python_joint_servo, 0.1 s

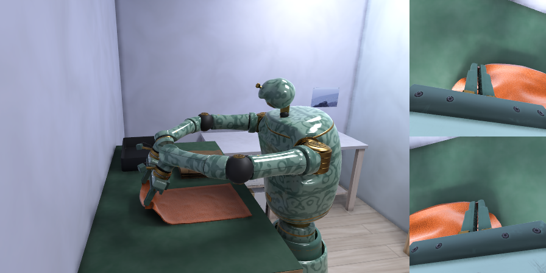R joints 106 13 -98 61 -129 80 -152, 727 -90 88, 45 0 -89, 3 -100 2, 4. L joints 106 17 -96 68 -132 81 -146, 714 103 87, 45 -1 -89, 3 -100 2, 4. Torso joints 213. Base. Camera 685 1132 677, -18 -94 -30, -98 18 1
right.servo_j([1.855, 0.221, -1.709, 1.063, -2.244, 1.390, -2.644])
right.gripper.move(0.004)
left.servo_j([1.841, 0.302, -1.674, 1.184, -2.297, 1.420, -2.549])
left.gripper.move(0.004)
torso.move(0.213)
base.move(0.000, 0.000, 0.000)

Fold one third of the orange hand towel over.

right.servo_j([1.899, 0.294, -1.717, 1.232, -2.275, 1.423, -2.558])
left.servo_j([1.885, 0.349, -1.689, 1.321, -2.322, 1.467, -2.482])
